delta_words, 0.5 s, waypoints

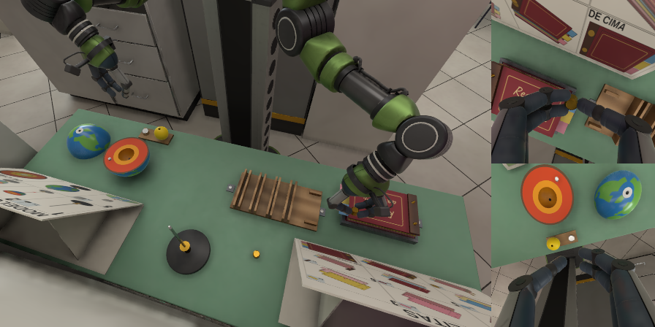R -354 461 545, 0 100 0, -89 0 45, 17, tips 0 -18 145, 12 16 146, -12 16 146. L 247 564 230, 7 98 -19, -100 7 -2, 8, tips 0 13 129, 12 -12 130, -12 -13 130. Base. Camera 653, -1 83 55, 100 1 0

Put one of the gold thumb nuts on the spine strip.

R right 0 close 1t500500500i500500500m500500500 L right 50 up 4 away 11 tipaway 7 ccw 35 tipleft 7 close 8t500496498i500504498m500505497 B500500500
